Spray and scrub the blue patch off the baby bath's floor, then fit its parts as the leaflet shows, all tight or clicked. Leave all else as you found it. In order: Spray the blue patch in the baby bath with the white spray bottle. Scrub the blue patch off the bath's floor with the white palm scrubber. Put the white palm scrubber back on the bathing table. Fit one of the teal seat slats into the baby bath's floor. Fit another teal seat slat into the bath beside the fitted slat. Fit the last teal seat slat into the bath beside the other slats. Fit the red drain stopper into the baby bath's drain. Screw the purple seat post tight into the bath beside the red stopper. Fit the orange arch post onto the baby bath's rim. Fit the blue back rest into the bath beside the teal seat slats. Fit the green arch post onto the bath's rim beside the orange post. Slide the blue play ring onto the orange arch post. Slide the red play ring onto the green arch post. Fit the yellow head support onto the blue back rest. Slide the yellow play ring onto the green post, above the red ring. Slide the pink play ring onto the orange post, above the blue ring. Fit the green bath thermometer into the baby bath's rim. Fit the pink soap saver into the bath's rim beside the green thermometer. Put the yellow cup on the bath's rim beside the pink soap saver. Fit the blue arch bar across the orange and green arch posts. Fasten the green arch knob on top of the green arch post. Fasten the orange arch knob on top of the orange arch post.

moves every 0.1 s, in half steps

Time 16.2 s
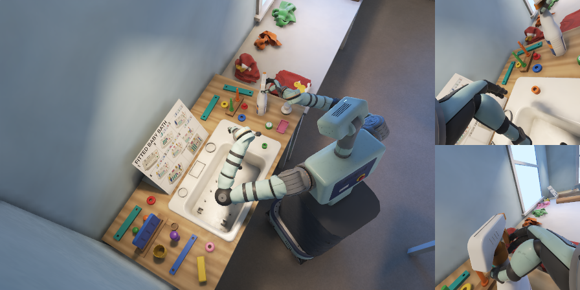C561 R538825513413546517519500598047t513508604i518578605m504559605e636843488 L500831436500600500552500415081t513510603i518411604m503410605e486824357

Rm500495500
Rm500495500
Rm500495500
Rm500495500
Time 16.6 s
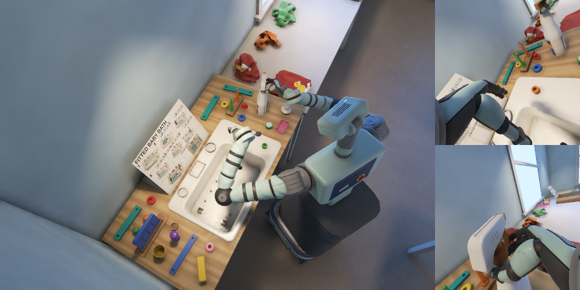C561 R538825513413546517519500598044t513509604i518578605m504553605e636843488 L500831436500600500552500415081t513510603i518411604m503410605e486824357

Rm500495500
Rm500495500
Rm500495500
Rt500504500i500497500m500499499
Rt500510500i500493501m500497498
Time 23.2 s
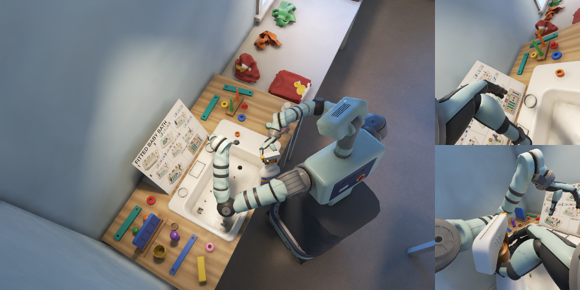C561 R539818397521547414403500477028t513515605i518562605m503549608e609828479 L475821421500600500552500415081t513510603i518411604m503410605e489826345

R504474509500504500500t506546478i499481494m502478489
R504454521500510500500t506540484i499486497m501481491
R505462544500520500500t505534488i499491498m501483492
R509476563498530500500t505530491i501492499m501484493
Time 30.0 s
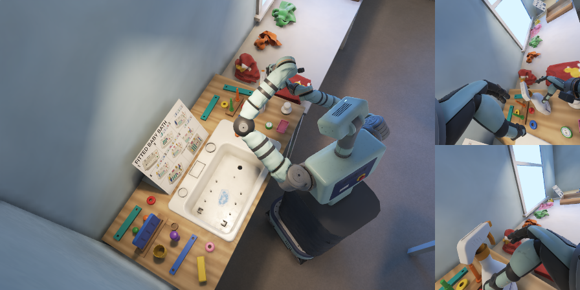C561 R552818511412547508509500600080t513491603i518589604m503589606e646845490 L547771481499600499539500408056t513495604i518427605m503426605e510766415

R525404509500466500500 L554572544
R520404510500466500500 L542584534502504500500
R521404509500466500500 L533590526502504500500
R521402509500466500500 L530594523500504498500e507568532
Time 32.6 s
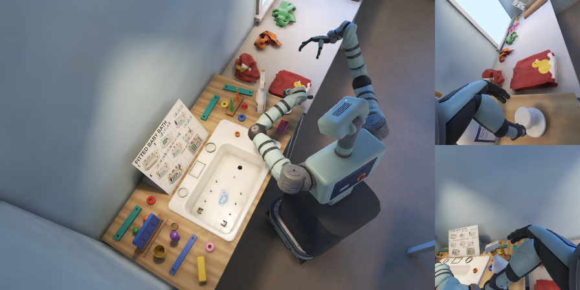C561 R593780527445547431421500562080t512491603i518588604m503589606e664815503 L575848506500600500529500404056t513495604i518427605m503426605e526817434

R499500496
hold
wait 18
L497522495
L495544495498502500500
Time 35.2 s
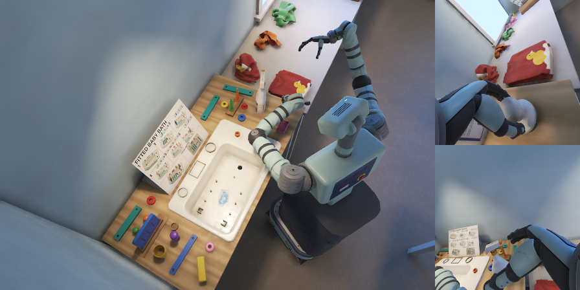C561 R593780527445547431421500562080t512491603i518588604m503589606e664815503 L574862505500600499529499404051t513492604i518430605m504429605e526825431

L501522496t500495500i500506500m500505500
Lt500496500i500505500m500505500
Lt500496500i500504500m500505500
Lt500496500i500504500m500505500
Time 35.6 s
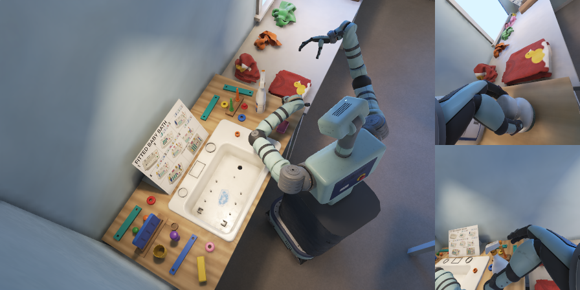C561 R593780527445547431421500562080t512491603i518588604m503589606e664815503 L574865505500600499528499404038t513486604i518437605m504435605e526827431

Lt500496500i500504500m500505500
Lt500496500i500504500m500505500
Lt500496500i500504500m500505500
Lt500496500i500504500m500505500
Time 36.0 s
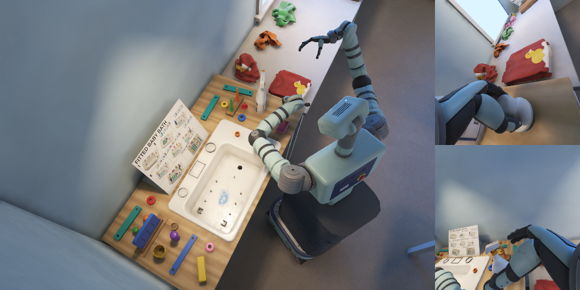C561 R593780527445547431421500562080t512491603i518588604m503589606e664815503 L574865505500600499528499404028t513482604i518441605m504441605e526827431

Lt500496500i500504500m500505500
Lt500501500i500499500m500505500
Lm500505500
Lt501488498i500507499m500503499
Lt502475493i500514496m500506497
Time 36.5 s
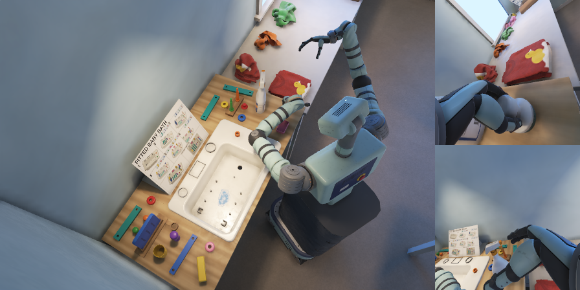C561 R593780527445547431421500562080t512491603i518588604m503589606e664815503 L574865505500600500528500404026t513482605i518442605m504446606e526827431

Lt502478494i500512497m500504497
Li499513496m500506497
Lt502480494i499514496m500507497
Lt502480493
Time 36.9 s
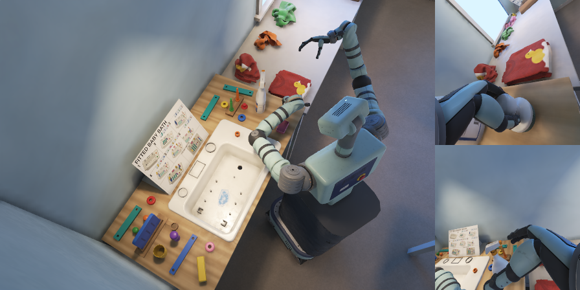C561 R593780527445547431421500562080t512491603i518588604m503589606e664815503 L574865505500600500528500404021t513478604i518443605m503445605e526827431

L499498496t502479493i499515495
L494476489500504500500t502478492i499516495m501507497
L484452478500508500500
L467444454500518500500t502477492m501508497
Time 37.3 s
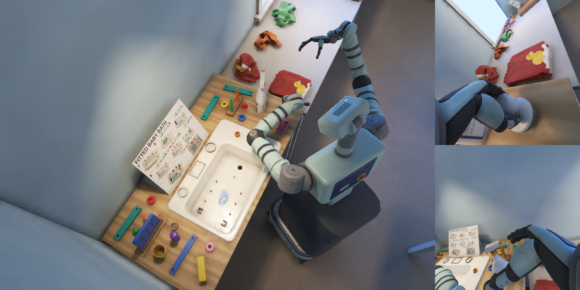C561 R593780527445547431421500562080t512491603i518588604m503589606e664815503 L573859503500600500525500403021t513477604i518443605m503445605e523824430

L453448431500528500500t502475490i499519493m501509496
L445450421500532500500t502472489i499520493
L443452420500534500500m500510496
L444454418498534500500t503473489
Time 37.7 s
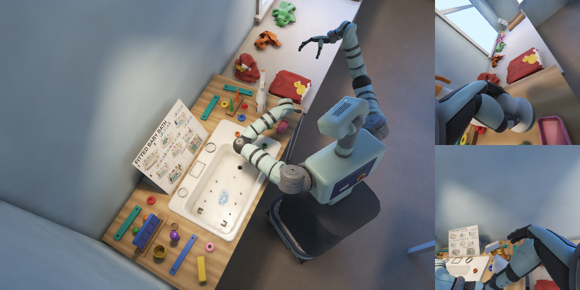C561 R593780527445547431421500562080t512491603i518588604m503589606e664815503 L561848487500600501502501400020t512477604i520444605m504445605e505821417

L444458416498534500500m500510496
L442464416498534500500
L441470414498534500500e445490404
L439478411498536500500e452496398
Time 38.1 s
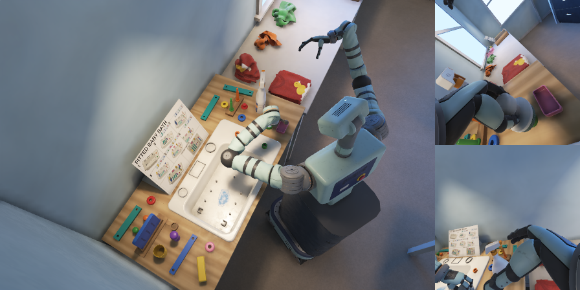C561 R593780527445547431421500562080t512491603i518588604m503589606e664815503 L549839469500600501476501403020t512477604i520444605m503446605e491818398

L437486411498536500500e462494392
L437492411498534500500e471492387
L439496411500534500500
L440500409498534500500t505473489i497520492
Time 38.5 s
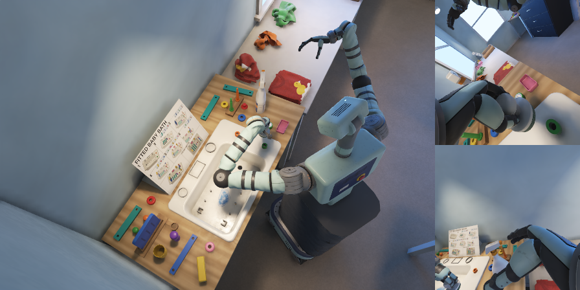C561 R592780527445547431421500562080t512491603i518588604m503589606e664815503 L536837452500600501454501411020t512477604i520444605m503446605e484817372

L438504409498534500500
L437514411498536500500e509488391
L439524413498536502500e516496405
L442536416498536502500e520502414
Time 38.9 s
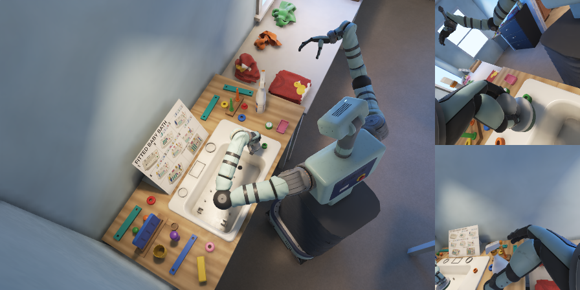C561 R593779527445547431421500562080t512491603i518588604m503589606e664815503 L523838433500600501432501426020t513477604i520444605m503446605e486814347

L443548420498536500500e523510431
L448560426498536500500e522520443
L453570431498536502500e521528459
L457578435498536502500
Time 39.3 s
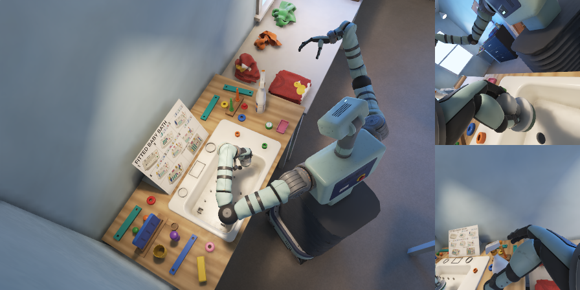C561 R592780527445547431421500562080t512491603i518588604m503589606e664815503 L509852414500600501413501451020t513477604i520444605m503446605e491819333

L460582438500534502500
L460582438500534502500
L460582440498534502500
L462582441498534502500
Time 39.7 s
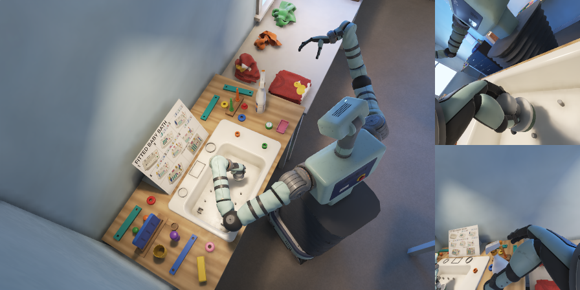C561 R592780527445547431421500562080t512491603i518588604m503589606e664815503 L500869401500600501403500475020t513477604i520444605m503446605e496826328

L461580443498532502500
L470566451498526502500
L477550462500520502500e508524502
L488528479500512502500
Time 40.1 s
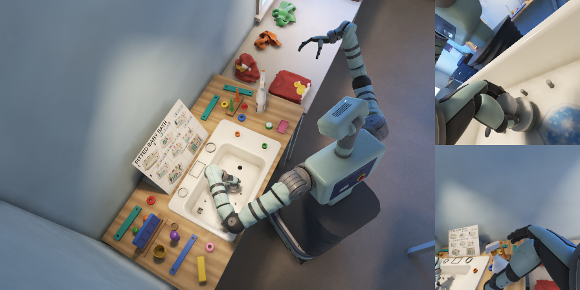C561 R592780527445548431421500562080t512491603i518588604m503589606e664815503 L493884391500600500400500495020t513477604i520444605m503446605e498832327

Lt505473489i497521492
hold
hold
hold
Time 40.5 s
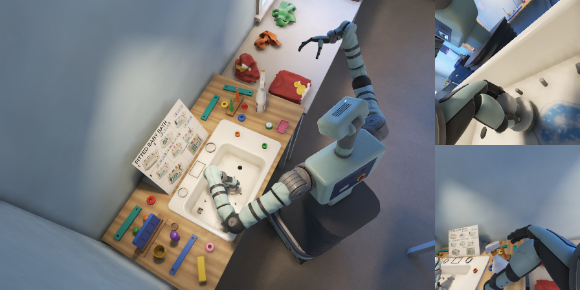C561 R592780527445547431421500562080t512491603i518588604m503589606e664815503 L492885390500600500400500497020t515477604i519443605m503446605e498832327

hold
hold
L504502501
hold
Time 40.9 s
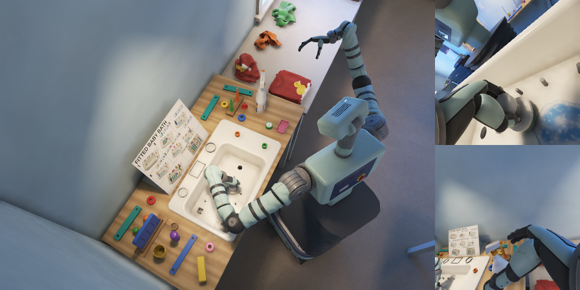C561 R592780527445547431421500562080t512491603i518588604m503589606e664815503 L492885390500600500400500497020t515477604i519443605m503447605e498832327

hold
hold
Lt502473489
hold
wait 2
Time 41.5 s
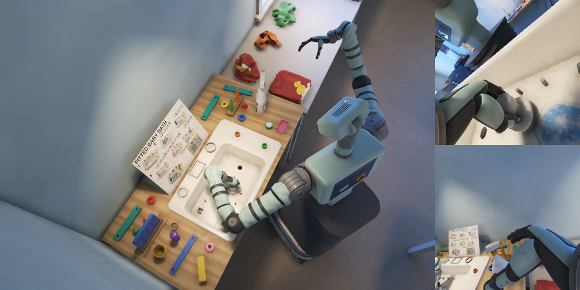C561 R592780527445547431421500562080t512491603i518588604m503589606e664815503 L493885390500600500400500497020t514477604i519443605m503446605e498832327

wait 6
L502502500
L500508500
L498512498
L500512498
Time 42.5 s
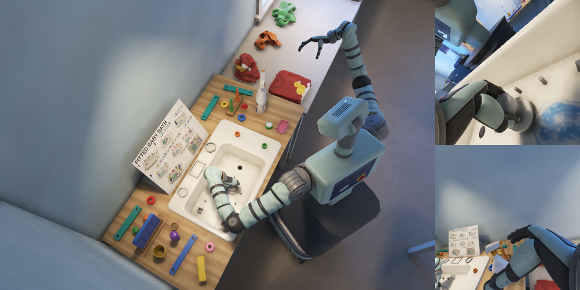C561 R592780527445547431421500562080t512491603i518588604m503589606e664815503 L492886390500600500400500497020t514477604i519444605m503446604e499833328

L498510491
L488508471t501473489m501508497
L476506450500500500500
L469508436
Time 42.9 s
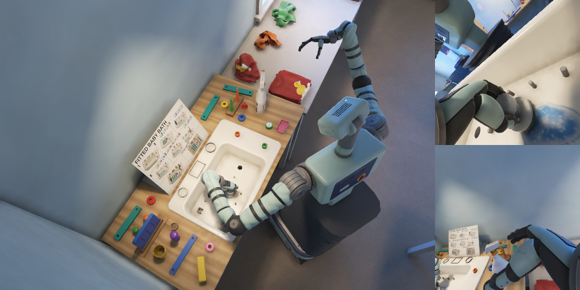C561 R593780527445547431421500562080t512491603i518588604m503589606e664815503 L488887383501600501400501497020t513477604i519444605m503446604e500832325

L464508431
L464510429
L466510429
L464508429
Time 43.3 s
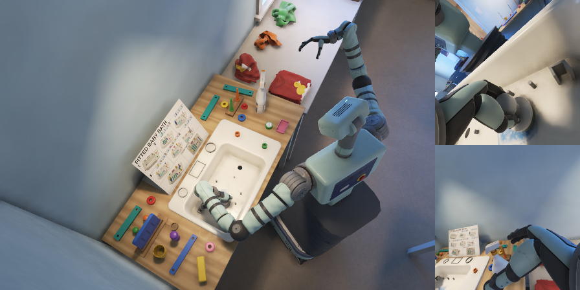C561 R593780527445547431421500562080t512491603i518588604m503589606e664815503 L482887370501600501400501497020t513477604i519444605m503446604e502827318

L472510447
L495510495
L516510540
L527510563
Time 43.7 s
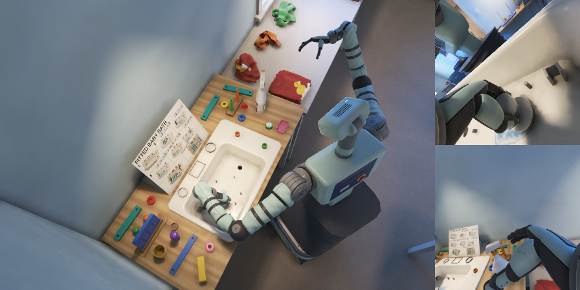C561 R593779527445547431421500562080t512491603i518588604m503589606e664815503 L480887369501600500400501497020t513478603i519444604m504446604e502827318

L530508568
L530508570
L529508566
L526508559
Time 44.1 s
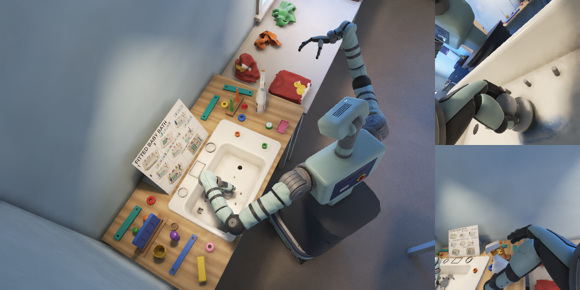C561 R592780527445547431421500562080t512491603i518588604m503589606e664815503 L487887385500600500400500497020t512478603i519444604m504446604e498830325

L515508536
L490508490
L469510453
L461510434
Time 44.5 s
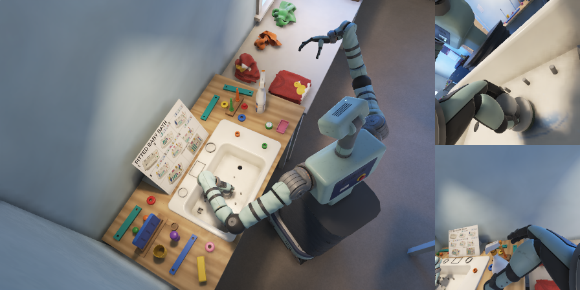C561 R593780527445547431421500562080t512491603i518588604m503589606e664815503 L485887384501600500400501497020t513478603i519444604m503446604e498829326

L457508432
L457510432
L462510439
L474510460
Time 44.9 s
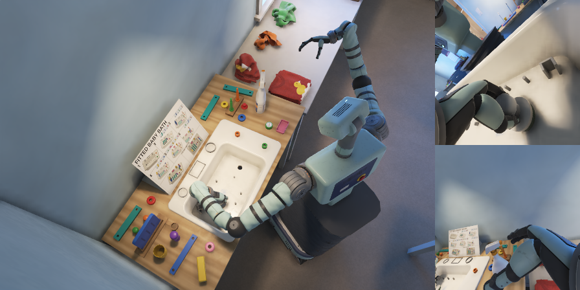C561 R593780527445547431421500562080t512491603i518588604m503589606e664815503 L476887370501600501400501497020t513478603i519444604m503446604e499826322

L486510487t504473489i498521491
L505510524
L521510556
L530510570
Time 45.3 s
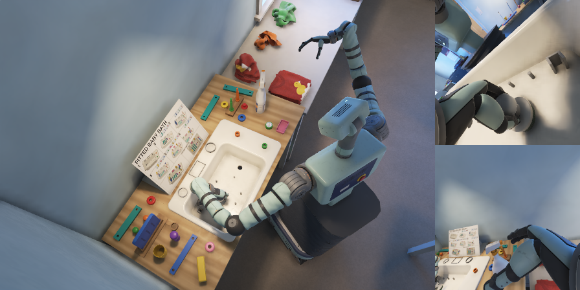C561 R593779527445548431421500562080t512491603i518588604m503589606e664815503 L477887376501600500400501497020t513478603i518445604m504447604e498826324

L532510570
L532508570
L526508559
L509510526
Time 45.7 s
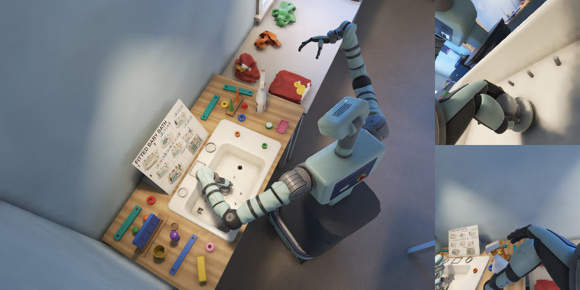C561 R593780527445547431421500562080t512491603i518588604m503589606e664815503 L482887390500600500400500497020t513478603i518445604m504447604e495830331

L490510492
L473510462
L464510441
L459510432
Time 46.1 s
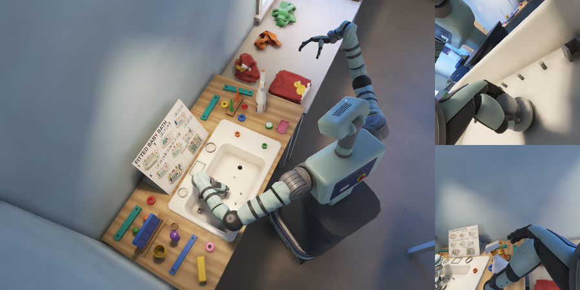C561 R593780527445547431421500562080t512491603i518588604m503589606e664815503 L478887383501600501400501497020t514478603i518444604m503447604e496828329

L457510432
L459510432
L469510446
L490510488
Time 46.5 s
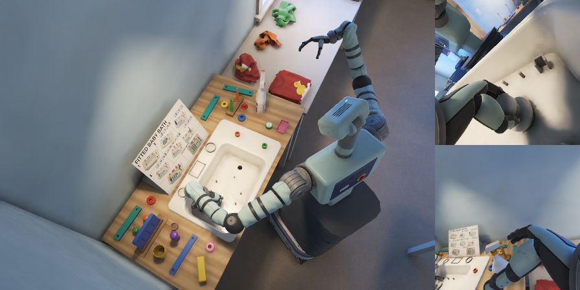C561 R593780527445547431421500562080t512491603i518588604m503589606e664815503 L469887370501600501400501497020t514478603i518444604m503447604e496825326

L513510527
L529510553t502472490m501507498
L535510565
L537510567
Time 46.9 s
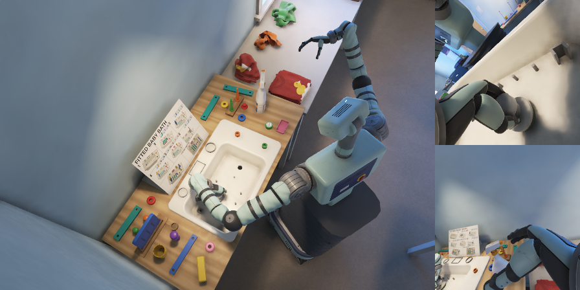C561 R593780527445547431421500562080t512491603i518588604m503589606e664815503 L475887382500600500400500497020t513478603i518444604m504447604e495827329

L537510565
L534510560
L524510540
L500510492
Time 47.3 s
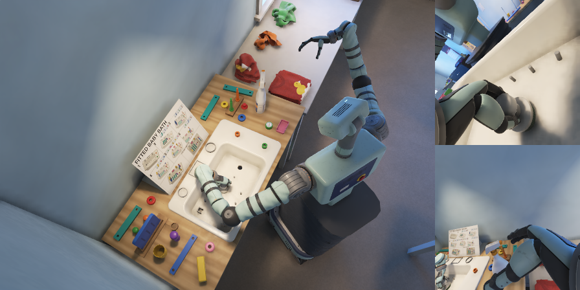C561 R593780527445547431421500562080t512491603i518588604m503589606e664815503 L480887392500600500400500497020t513478604i518444604m504446604e494830335

L478510450
L468510432
L464510429
L462510428
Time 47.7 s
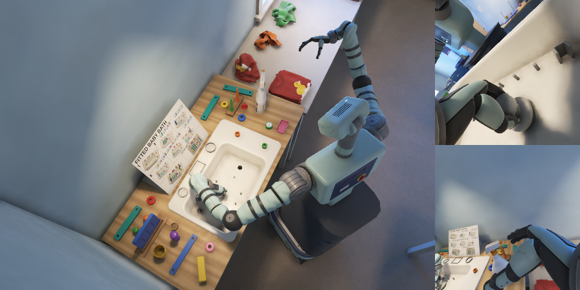C561 R593780527445547431421500562080t512491603i518588604m503589606e664815503 L474887381501600501400501497020t513478604i518444604m504446604e495826329

L464510429
L469510436
L474510447
L486510468
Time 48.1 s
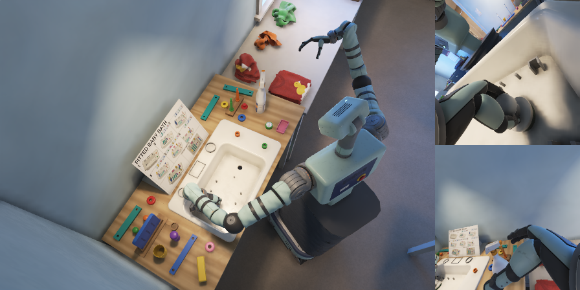C561 R593780527445547431421500562080t512491603i518588604m503589606e664815503 L467887367501600501400501497020t513478604i518444604m504446604e496823326

hold
hold
hold
hold
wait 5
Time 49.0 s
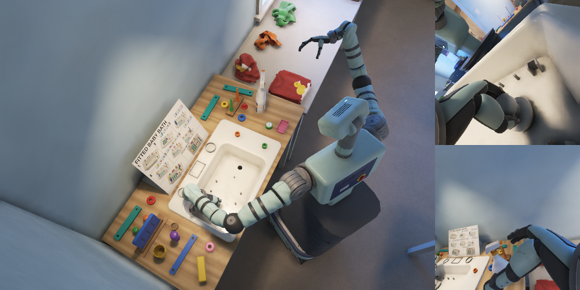C561 R593780527445547431421500562080t512491603i518588604m503589606e664815503 L467887367501600501400501497020t513478604i518444604m504446604e496823325

L503484503500498502500
L509458516500494502500
L521450543500488502500
L537454565500480500500
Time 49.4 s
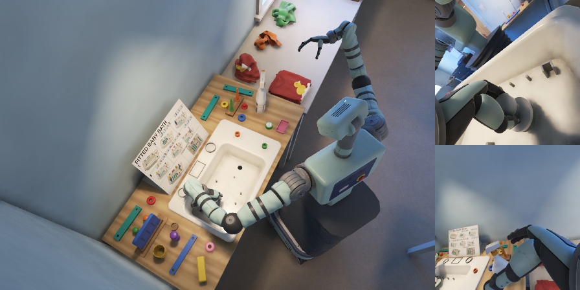C561 R592779527445548431421500562080t512491603i518588604m503589606e664815503 L470878373500600500401500490020t513478604i518444604m504446605e496818324

L542458579500476500500
L544462583500476500500
L544466583502474500500
L541466585502474500500
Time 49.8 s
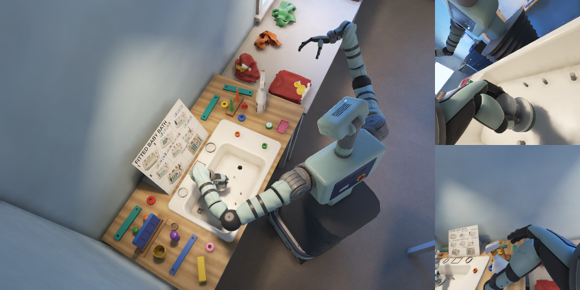C561 R592780527445548431421500562080t512491603i518588604m503589606e664815503 L479870392499600500404499471020t513478604i518444604m504446605e494815327

L542464583502474498500
L544464583502474498500
L544464583502474500500
L543464585502474500500
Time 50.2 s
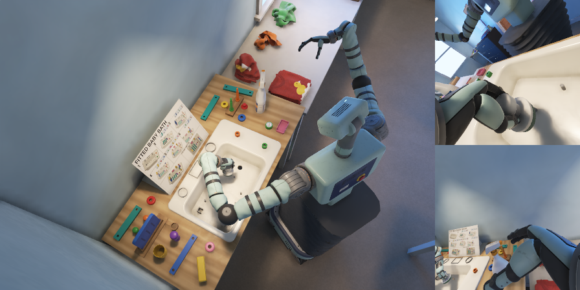C561 R592780527445548431421500562080t512491603i518588604m503589606e664815503 L488862410499600499412498453020t513478604i518444604m504446605e491814333

L543464585502474500500
L542466583502474500500
L544466583502474498500
L543464585502474498500
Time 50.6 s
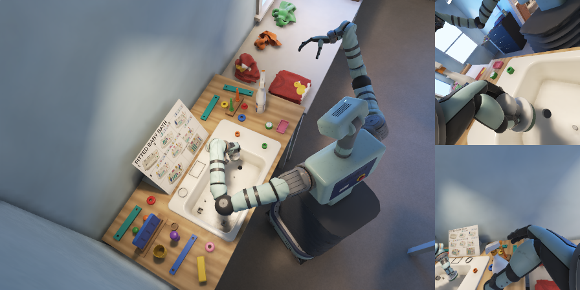C561 R592780527445548431421500562080t512491603i518588604m503589606e664815503 L497854429499600499423499437020t513478604i518444604m504446605e487816343

L543464585502474500500
L543464585502474500500
L543464585502476500500e491510580
L544464583502476500500e495508583
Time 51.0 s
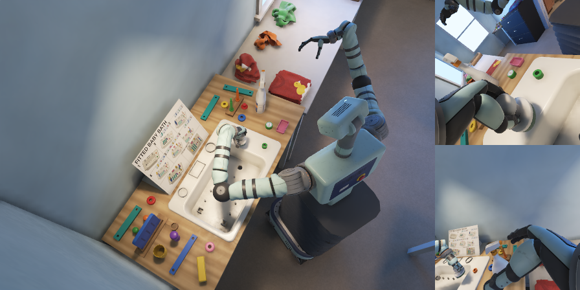C561 R592780527445548431421500562080t512491603i518588604m503589606e664815503 L505847446498600499434498425020t513478604i518444604m504446605e484817359

L542464583502474500500
L541466578502476500500
L535472565502480500500
L526478549502484500500
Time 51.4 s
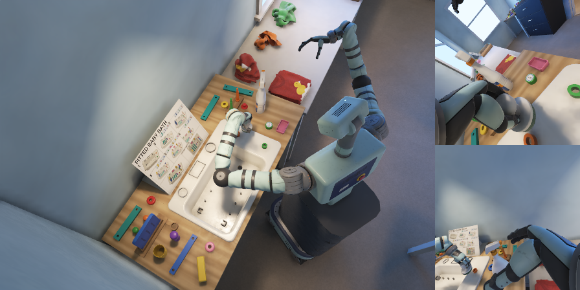C561 R592780527445547431421500562080t512491603i518588604m503589606e664815503 L514839464498600499450498414020t513478604i518444604m504446605e484816376

L515488526
L505496507502498500500
hold
hold
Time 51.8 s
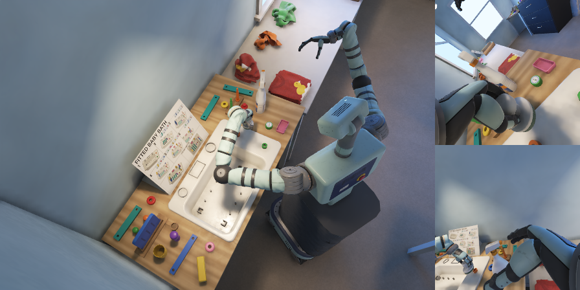C561 R593780527445547431421500562080t512491603i518588604m503589606e664815503 L515838466498600499452498412020t513478604i518444604m504446605e485815380

hold
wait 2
B503504500
B509515501
L497504497 B517528501
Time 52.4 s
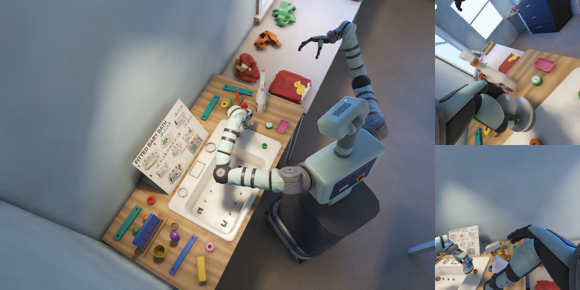C561 R592779527445547431421499562080t512491603i518588604m503589606e660815503 L515838466498600499452498412020t513478604i518444604m504446605e481815379

B523537501
B526542501
B526542502
B522535501
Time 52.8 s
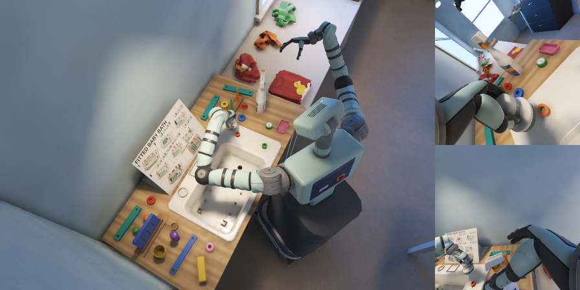C561 R566780527446548431421500561080t512491603i518588604m503589606e639815503 L490839466499600499452499412020t513478604i518444604m504446605e461815379

B514523501
hold
hold
hold
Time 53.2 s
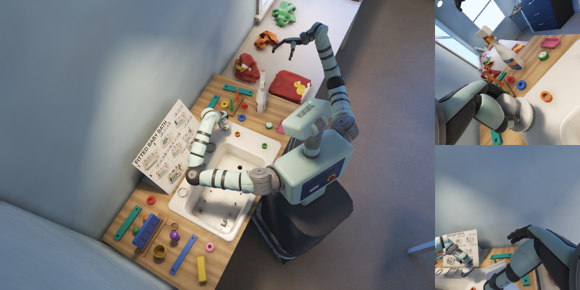C561 R560779527446548431421500561080t512491603i518588604m503589606e633815503 L484838465498600499452499412020t513478604i518444604m504446605e454815378

hold
hold
hold
hold
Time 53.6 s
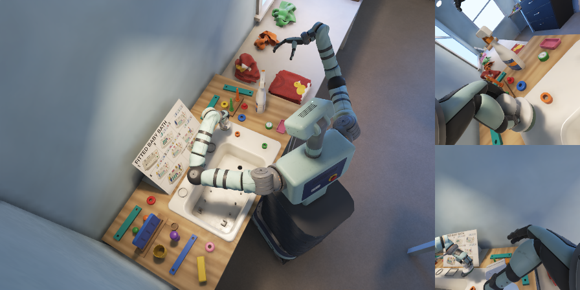C561 R561780527446547430421500561080t512491603i518588604m503589606e632815503 L484838466498600499452499412020t513478604i518444604m504446605e454815379

hold
hold
hold
hold
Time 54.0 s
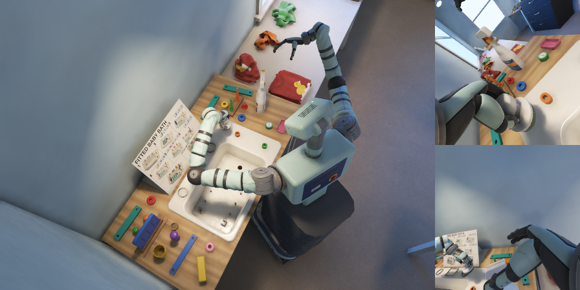C561 R561780527446547431421500561080t512491603i518588604m503589606e632815503 L484838465498600499452499412020t513478604i518444604m504446605e454815378

hold
hold
hold
hold
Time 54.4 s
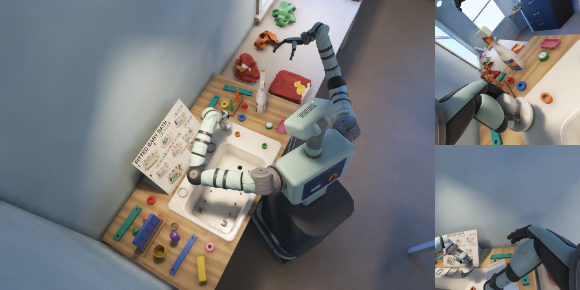C561 R561780527446547431421500561080t512491603i518588604m503589606e632815503 L484838465498600499452499412020t513478604i518444604m504446605e454815378

hold
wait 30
Lt504472490
hold
hold
